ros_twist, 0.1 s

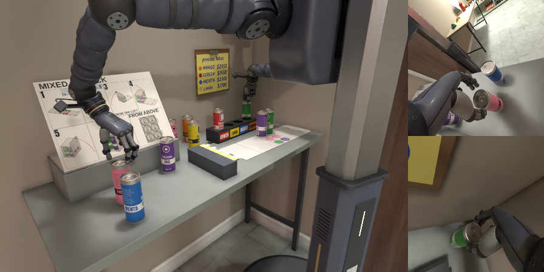R 749 -223 933, 0 0 -100, 91 -41 0, 45, tips 15 15 124, 24 76 125, 6 75 125, -10 43 56, -22 42 51. L 203 582 954, 0 0 -100, 68 73 0, 55, tips 15 -11 125, 24 -81 125, 6 -82 126, -10 -40 66, -22 -39 60. Base. Camera -522 622 1254, 86 -38 -33, -41 -91 -3

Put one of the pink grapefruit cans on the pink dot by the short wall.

right_twist: {linear: {x: 0.000, y: 0.000, z: 0.000}, angular: {x: 0.00, y: 0.00, z: 0.00}}
right_gripper: {position: 0.030}
right_thumb: {thumb_x: 0.000, thumb_y: 0.000, thumb_z: 0.000}
right_index: {index_x: 0.000, index_y: 0.000, index_z: 0.000}
right_middle: {middle_x: 0.000, middle_y: 0.000, middle_z: 0.000}
right_ring: {ring_x: 0.000, ring_y: 0.000, ring_z: 0.000}
right_little: {little_x: 0.000, little_y: 0.000, little_z: 0.000}
left_twist: {linear: {x: -0.008, y: -0.002, z: -0.066}, angular: {x: 0.00, y: 0.00, z: 0.00}}
left_gripper: {position: 0.033}
left_thumb: {thumb_x: 0.000, thumb_y: -0.042, thumb_z: 0.001}
left_index: {index_x: 0.000, index_y: -0.014, index_z: 0.000}
left_middle: {middle_x: 0.000, middle_y: 0.000, middle_z: 0.000}
left_ring: {ring_x: 0.000, ring_y: 0.000, ring_z: 0.000}
left_little: {little_x: 0.000, little_y: 0.000, little_z: 0.000}
cmd_vel: {linear: {x: 0.000, y: 0.000}, angular: {z: 0.00}}
